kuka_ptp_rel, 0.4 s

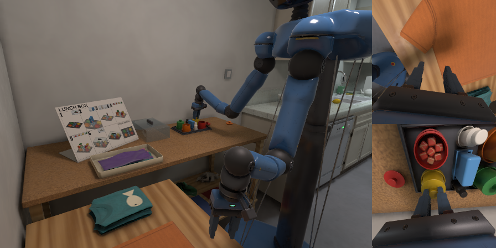R joints 49 25 90 0 -105 0, 430 -617 76, 13 -14 -98, 75 66 0, 20. L joints 46 15 102 5 -111 -128, 404 529 49, 12 1 -99, 99 10 12, 47. Torso joints 690. Base. Camera 516 1019 516, -1 -96 -29, -100 0 2

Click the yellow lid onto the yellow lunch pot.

R: GRIP(39.5)
